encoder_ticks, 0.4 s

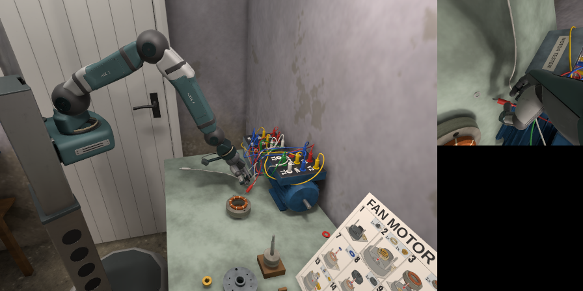R joints 42 56 100 -12 -88, 481 -430 33, -8 -74 -67, 81 34 -48, 9, tips 18 30 106, 18 64 107, 6 43 74. Torso joints 754. Base. Camera -112 -967 657, 56 67 -49, 75 -66 -3
2531,2689,3186,1917,1047,9,18,30,106,18,64,107,6,43,74,754,0,0,2048

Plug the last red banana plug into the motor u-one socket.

2542,2727,3133,1932,1046,9,18,30,107,18,64,108,5,43,74,754,0,0,2048
